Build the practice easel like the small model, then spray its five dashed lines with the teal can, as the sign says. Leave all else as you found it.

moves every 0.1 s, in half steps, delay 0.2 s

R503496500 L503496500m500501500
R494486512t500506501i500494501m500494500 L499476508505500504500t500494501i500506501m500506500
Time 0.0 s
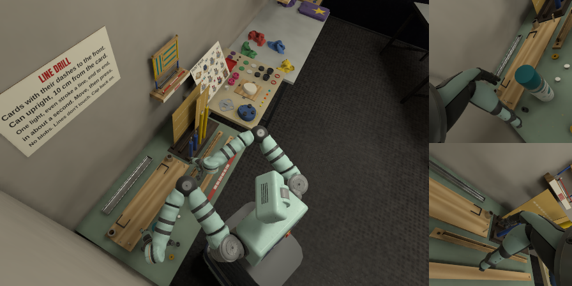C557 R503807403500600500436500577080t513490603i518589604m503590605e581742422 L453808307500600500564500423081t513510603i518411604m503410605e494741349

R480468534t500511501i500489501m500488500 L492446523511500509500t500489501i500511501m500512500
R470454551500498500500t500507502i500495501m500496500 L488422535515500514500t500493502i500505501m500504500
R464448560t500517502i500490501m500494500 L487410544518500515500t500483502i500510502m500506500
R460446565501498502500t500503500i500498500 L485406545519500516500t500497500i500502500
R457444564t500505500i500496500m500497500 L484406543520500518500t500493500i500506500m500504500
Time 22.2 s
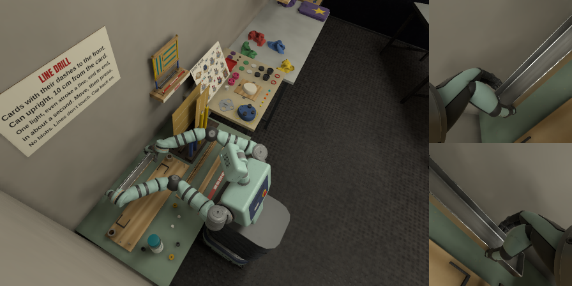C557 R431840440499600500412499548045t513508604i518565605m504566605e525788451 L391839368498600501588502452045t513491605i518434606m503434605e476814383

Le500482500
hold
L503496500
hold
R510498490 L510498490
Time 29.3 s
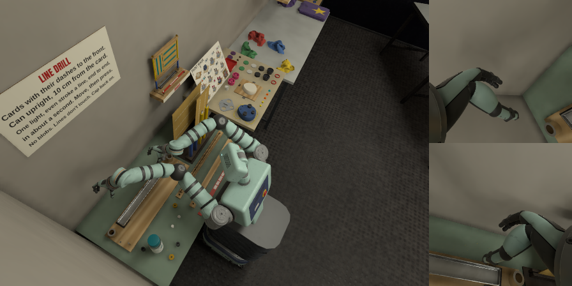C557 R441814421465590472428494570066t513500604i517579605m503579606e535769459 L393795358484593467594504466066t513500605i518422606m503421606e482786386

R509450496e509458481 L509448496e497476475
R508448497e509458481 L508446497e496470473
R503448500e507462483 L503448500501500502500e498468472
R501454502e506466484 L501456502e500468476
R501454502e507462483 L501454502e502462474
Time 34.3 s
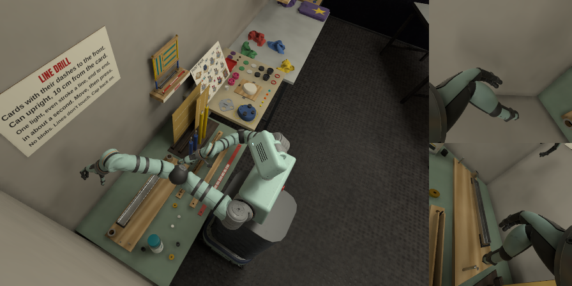C557 R488827420471595512407475472066t513500604i517579605m503578606e576814467 L393755358483593467594505466066t513500605i518422606m503421606e484749366

hold
hold
R502496499
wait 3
L503494493496502501500
L502488482488504504500
L500478466476506507500e490510490
L499468450461510508500e487516482
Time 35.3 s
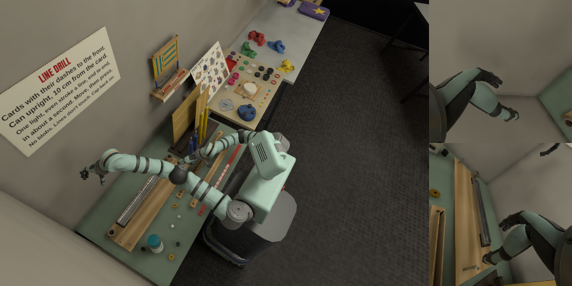C557 R488827420471595512407475472066t513500604i517579605m503578606e576813467 L392754357483592466594504465066t513500605i518422606m503421606e484749365

L500458437448514509500e485518481
L501444428435518509500e488522479
L507430429421520506500e483526473
L514416439406522505500e482534471
L520408459392524500500e484540470
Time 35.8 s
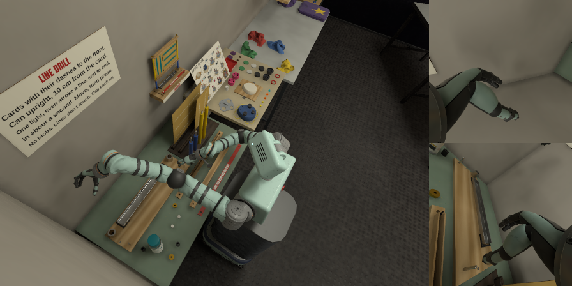C557 R488827420471595512407475472066t513500604i517579605m503578606e576813467 L391744342471570435589494455066t513500605i518422606m503421606e482754362

L526404484379522492500e483542465
L529408517369518487500e484544463
L530422557360516481500e488550462
L532444595351512475500e490552458
L531474627343508471500e492554454
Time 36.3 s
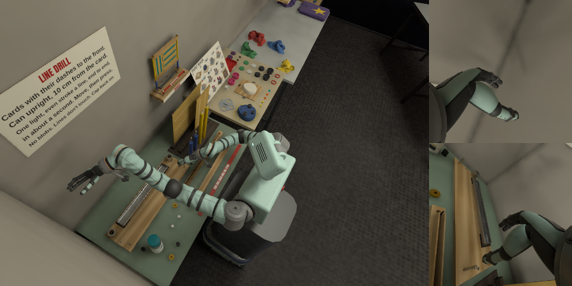C557 R488827420471595512407475472066t513500604i517579605m503578606e576814467 L395717334454483413578445469066t513500605i518422606m503421606e477764353

L532500654335502477500e492552447
L539520678322502490500e493546434
R502496499 L553542697312506510500e493536420
L569572696317514528500e494522411
L580606671338524538500
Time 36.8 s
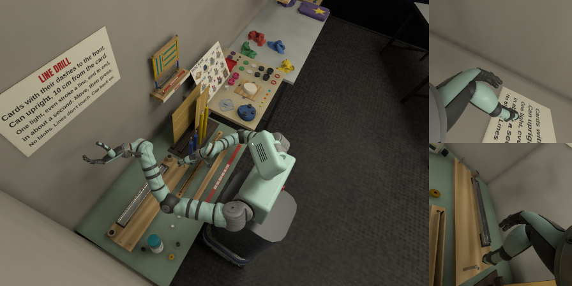C557 R488827420471595512407475472066t513500604i517579605m503578606e576814467 L403711374438422507563455562066t513500605i518422606m503421606e475778339

L588630636364530539500
L590646601384534537500e502498430
L589648567401536533500e504496439
L585642541417534529500e504492446
L574628519433532523500e505490458
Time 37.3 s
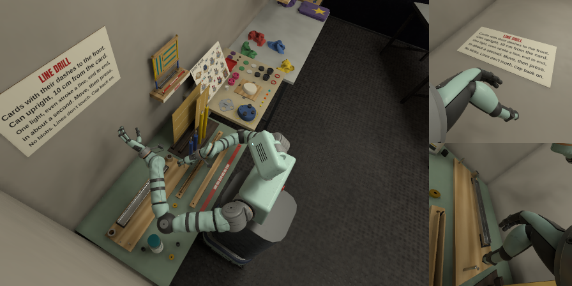C557 R488827420471595512407475472066t513500604i517579605m503578606e576813467 L425744419466490593568565533066t513500605i518422606m503421606e474781318

L562604505448530517500e506492467
L549574497462524512500e504494475
L534544496477516509500e501494487
L516516499491508504500e499496496
L506500501e498498501
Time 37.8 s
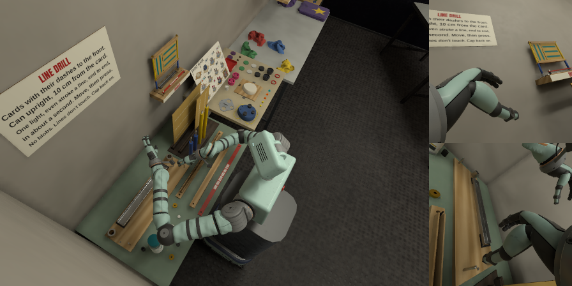C557 R488827420471595512407475472066t513500604i517579605m503578606e576813467 L443779425487540591554580472066t513500605i518422606m503421606e476780307

Le500500503
hold
hold
hold
hold
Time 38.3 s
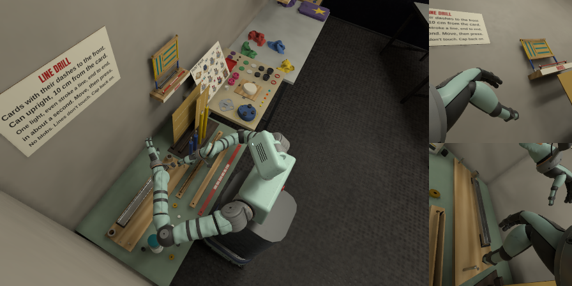C557 R488827420471595512407475472066t513500604i517579605m503578606e576813467 L445781424490544589551579467066t513500605i518422606m503421606e476779306

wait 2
L506494501
L508492501498502501500
L515488507498510504500
L524480513497518507500
L531476517496524508500
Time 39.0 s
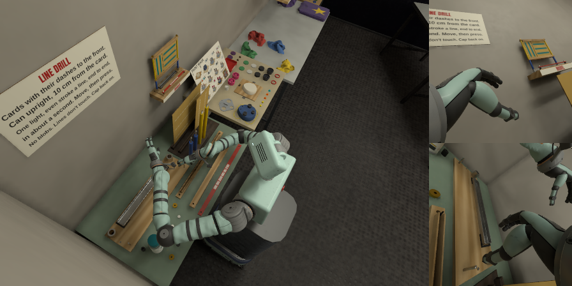C557 R488827420471595512407475472066t513500604i517579605m503578606e576813467 L446781424490544589551579466066t513500605i518422606m503421606e476778306

L540474519491530509500
L543476516486536512500
L543480509479538515500e498508521
L537490501471536515500e497506524
L526502492464530515500e497506524
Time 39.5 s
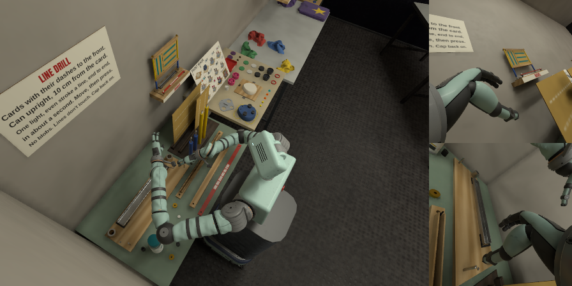C557 R488827420471595512407475472066t513500604i517579605m503578606e576813467 L454776429508550586534580450066t513500605i518422606m503421606e475779309

L513510481457524515500e497506527
L497518471451516517500e497504527
L480524461448508517500e497500527
L468524451446500513500e498500526
L458522444448492512500e497500524
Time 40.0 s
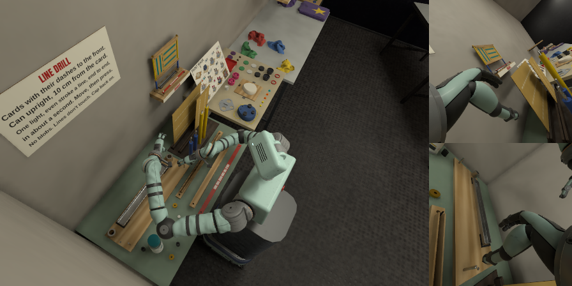C557 R488827420471595512407475472066t513500604i517579605m503578606e576814467 L459779424518579559507559419066t513500605i518422606m503421606e474780315

L453518443450486513500e499500523
L453512443455482512500e498498521
L458506447464482511500e500498517
L464504452470484509500e500500514
L474502462476486507500e499498513
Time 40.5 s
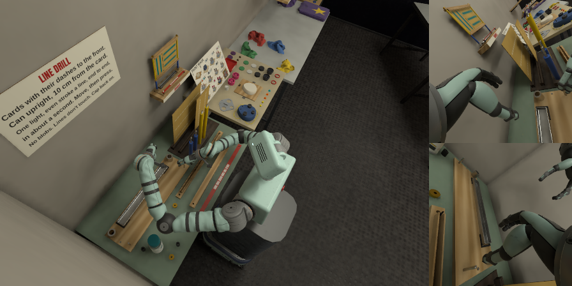C557 R488827420471595512407475472066t513500604i517579605m503578606e576813467 L447785408506598518511517402066t513500605i518422606m503421606e474780320

L486500476485492506500e499498508
L496498491492496503500e499498506
hold
L504496499
hold
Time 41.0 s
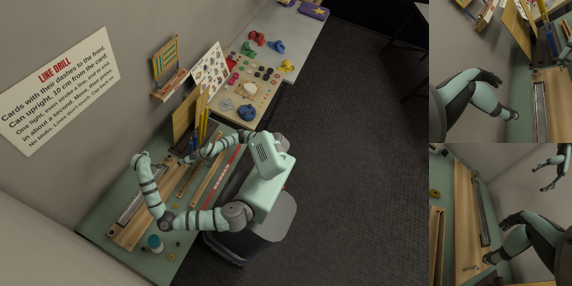C557 R488827420471595512407475472066t513500604i517579605m503578606e576813467 L439787399500600500521500402066t513500605i518422606m503421606e474780322

hold
B500501505
B499502517
B497505533
B496507548
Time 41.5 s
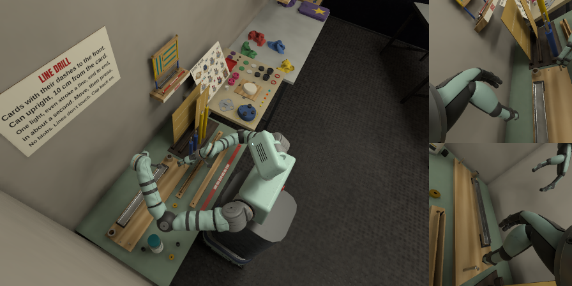C557 R488827419471595512407475472066t513500604i517579605m503578606e575814467 L439787398500600500522500402066t513500605i518422606m503421606e474780321

B496509558
B495509565
B495510567
B495509564
B496508557
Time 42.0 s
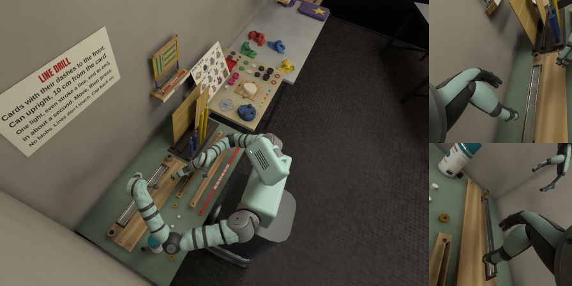C557 R479827394469595506414475455066t513500604i517579605m503578606e557814458 L436787364500600500540500408066t513500605i518422606m503421606e484780295

B497507545
B498505531
L501498504 B498502515
hold
hold
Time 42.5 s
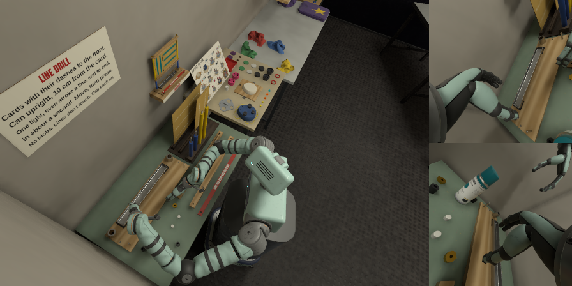C557 R476827367469595500425475439066t513500604i517579605m503578606e539814445 L439787329500600500557500418066t513500605i518422606m503421606e499780272

hold
hold
hold
L517512483500510500500t500506500i500494500m500495500
L533528467500520500500t500507500i500493500m500493500
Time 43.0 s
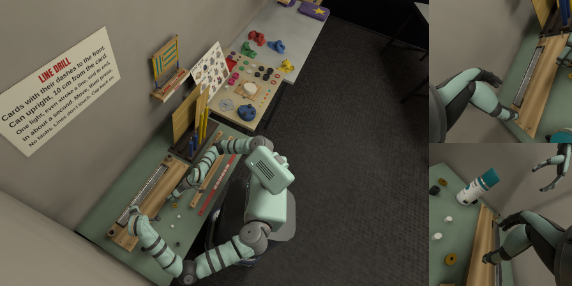C557 R476827367469595500425475439066t513500604i517579605m503578606e539814444 L439787329500600500557500418066t513500605i518422606m503421606e500780271

L542538456500526500500
L546544451500530500500
L548546450500532500500
L546546451499530498500
L539550458499526498500
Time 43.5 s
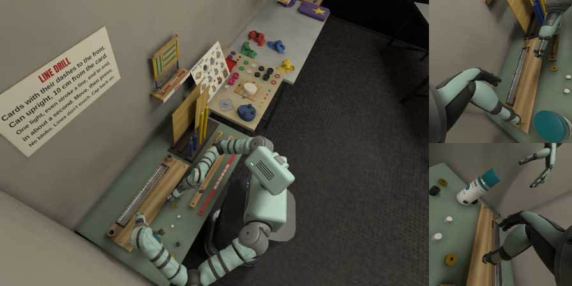C557 R476827367469595500425475439066t513500604i517579605m503578606e539814444 L447795320499600500541500409079t513506604i518414605m503415606e507787262

L531554468499520498500e530536487
L519548482499512498500e522536500
L508538494500506500500
L503520500
L503504500
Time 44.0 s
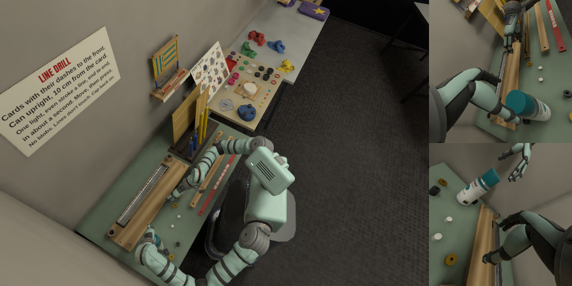C557 R476827367469595500425475439066t513500604i517579605m503578606e539813444 L456810309500600500521500402079t513507604i518415605m503415606e516796256

hold
hold
L501512502
L500528500499500498500
L503532500
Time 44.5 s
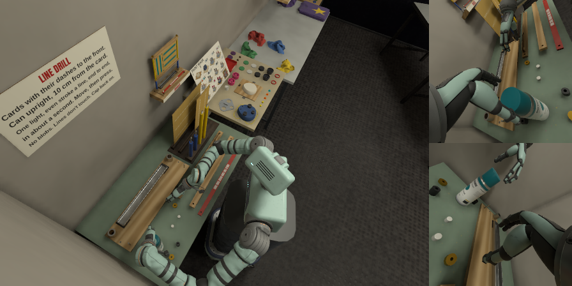C557 R476827367469595500425475439066t513500604i517579605m503578606e539813444 L456813309500600500520500402079t513507604i518415605m503415606e517798256

L501530502
L501528502
L504524502
L504512502
L503502500
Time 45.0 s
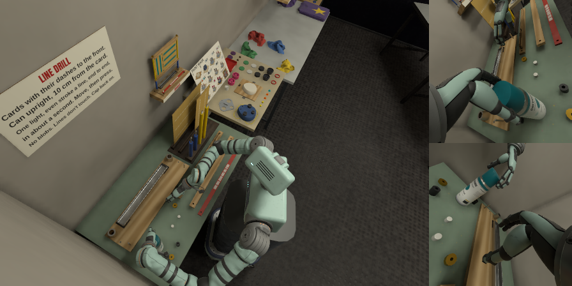C557 R476827367469595500425475439066t513500604i517579605m503578606e539813444 L456823309501600500520500402079t513507604i518415605m503415606e519802257

hold
Lt500497500i500501500m500502500
Lt500495500i500503500m500504500
Lt500495500
Lt500496500i500504500m500504500
Lt500496500i500504500m500504500
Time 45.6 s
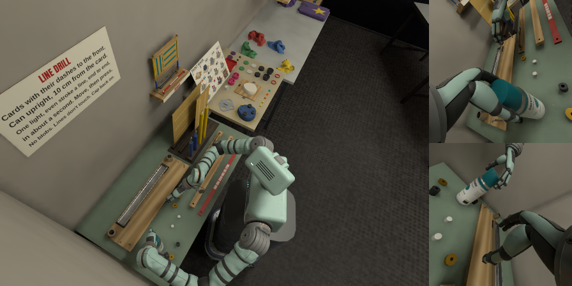C557 R476827367469595500425475439066t513500604i517579605m503578606e539813444 L456824309501600500520500402073t513503605i518417606m503417606e520803258

Lt500496500i500504500m500504500
Lt500496500i500503500m500504500
Lt500496500i500503500m500505500
Lt500495500i500503500m500505500
Li500503500m500505500
Lt500496500i500503500m500505500
Lt500496500i500503500m500502500
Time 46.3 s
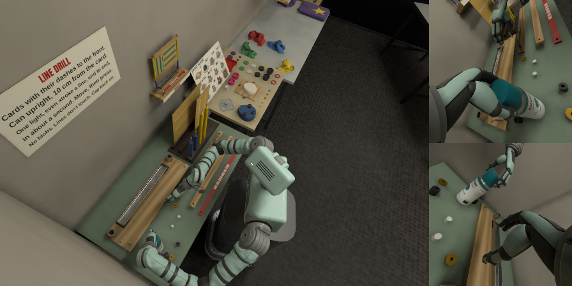C557 R476827367469595500425475439066t513500604i517579605m503578606e539813444 L456824309501600500520500402056t513494605i518425606m504426606e520803258

Lt500496500i500503500m500500499
Lt500501500i500504500
Lt500495500i500502500m500503500
Lt501482498i500510499m500508499
Lt502469494i500518498m500511499
Lt502467492i499521497m500512498
Lt503466492i499522497m500514498
L502492503t503466491
L502490503
L502486503
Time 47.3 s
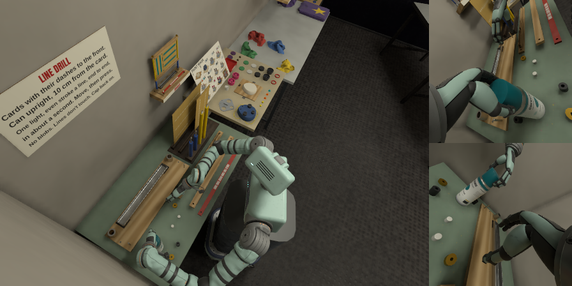C557 R476827367469595500425475439066t513500604i517579605m503578606e539813444 L456824309501600500520500402050t513490605i518428605m503428605e520803258

L504484502
hold
hold
L503492500
hold
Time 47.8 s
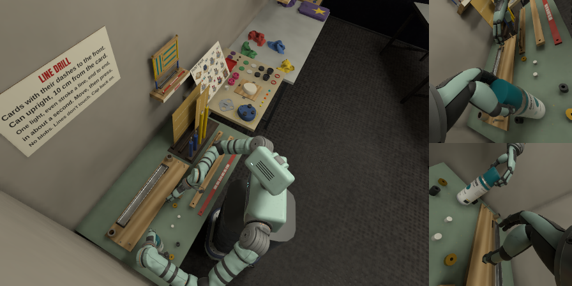C557 R476827367469595500425475439066t513500604i517579605m503578606e539813444 L456822309501600500520500402049t513490605i518428605m503428605e520802257

hold
hold
hold
hold
Lt501467491m501514497
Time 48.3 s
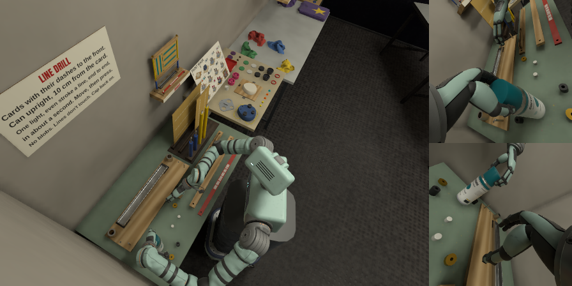C557 R476827367469595500425475439066t513500604i517579605m503578606e539813444 L456822309501600500520500402049t513490605i518428605m503428605e520802257

L503494505
L509494513
L517494520
L519494523
L519494523
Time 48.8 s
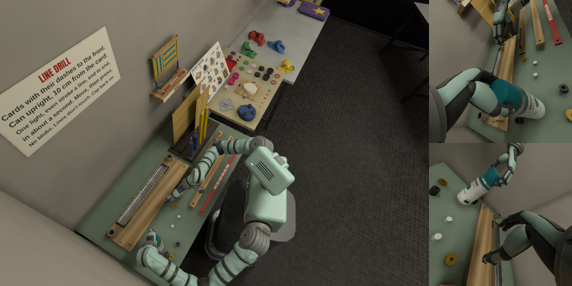C557 R476827367469595500425475439066t513500604i517579605m503578606e539813444 L456822310501600500520500402049t513490605i518428605m503428605e520802257

L517494525
L517494525e500512510
L519494523
L518494522
L515496521
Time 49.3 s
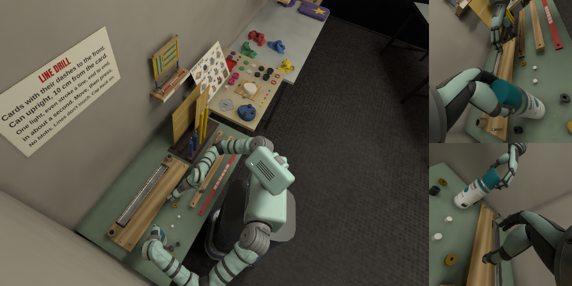C557 R476827367469595500425475439066t513500604i517579605m503578606e539814444 L461822316501600500520500402049t513490605i518428605m503428605e520804258

L513498518
L510502510
L505504504
hold
hold
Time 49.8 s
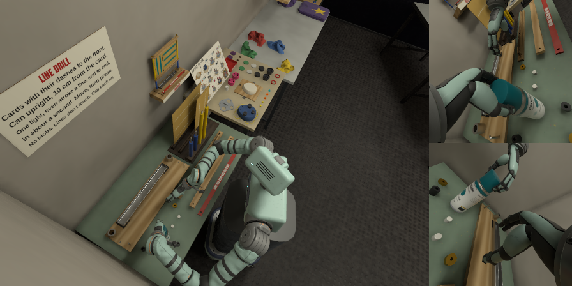C557 R476827367469595500425475439066t513500604i517579605m503578606e539814444 L464823321501600500520500402049t513490605i518428605m503428605e521806259

L503498500t501476495i499516498m501510498
Lt500493500i500505500m500503500
Lt500501500i500499500m500499500
Lt500501500i500498500m500498500
Lt500501500i500498500m500498500
Lt500501500i500498500m500497500
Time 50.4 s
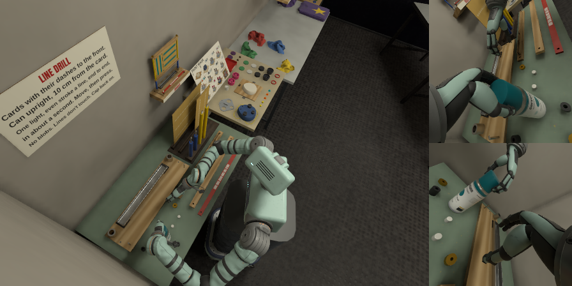C557 R476827367469595500425475439066t513500604i517579605m503578606e539814444 L464824321501600500520500402053t513493605i518427605m503427606e521807259

Lt500507499i500494500m500494500
Lt500511500i500487500m500489500
Lt500514499i500488499m501486499
Lt500509500i500493500m501491500
Lt500505500i500498500m501497500
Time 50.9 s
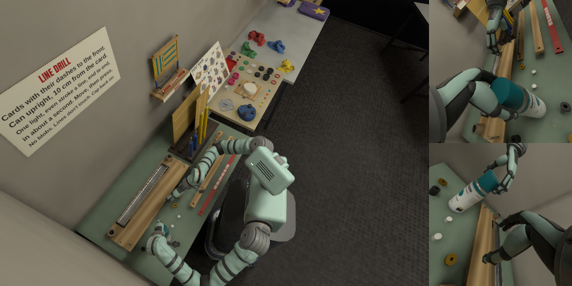C557 R476827367469595500425475439066t513500604i517579605m503578606e539814444 L464824320501600500520500402070t513501604i518417605m503419606e521807259

Li500501500
R505500497502500499500t500504500i500496500m500497500 L501492502
R515508480506498491500t500509500i500490500m500491500 L501476502
R526516460510496483500t500512500i500487500m500488500 L503460500
R531528439512492479500t500512500i500489500m500488500 L503450500
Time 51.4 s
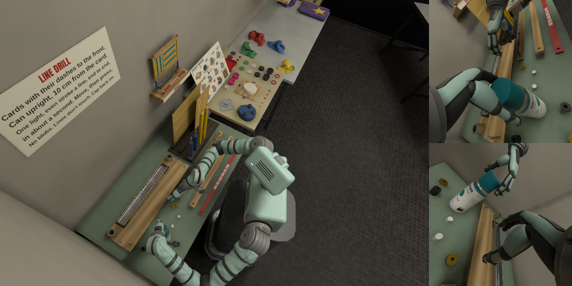C557 R476828366470595501425477438063t513501604i517577605m503577606e539814444 L464823321501600500520500402081t513508604i518414605m504413606e521806259

R531540422508488477500t500503500i500498500m500499499 L503446500
R528546417501486480500t501510499i500494500m500498499 L501450502
R520546417493484483500t500502500i500498500m500498500 L502460503e487482502
R515546416490484485500t500503500i500496500m500497500 L504476502
R510542413489484488500t500510499i500492499m500493500
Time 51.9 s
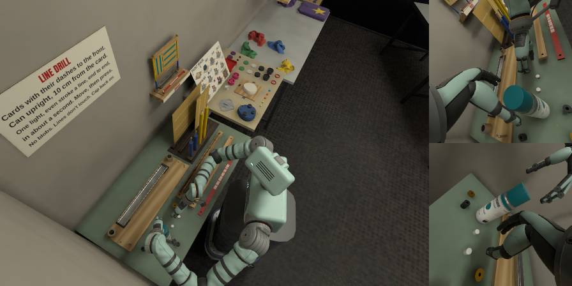C557 R484839346488599505429495430039t513514604i517565605m503567605e534814429 L463811320500600500520500402081t513508604i518413605m504413606e517798257

R503530407491486491500t500501500i500499500m500499500
R500520405495490493500t500499500i500502500e478466423
R495518409500494493500e466442424
R491520424502498496500e468436427
R493528456t500498500e483456451 L502496503
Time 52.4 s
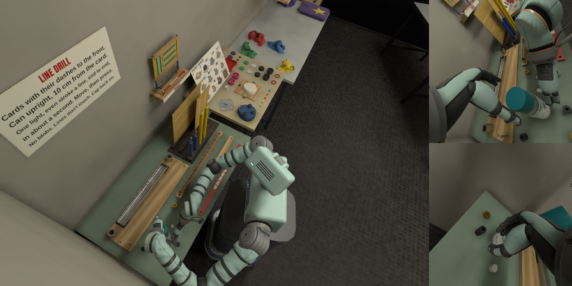C557 R485849321499600499437499422032t513518604i517562605m503563605e531811410 L464809320501600500520500402081t513508604i518413605m504413606e516797257

R497532482e493478476
R500518497
hold
hold
hold
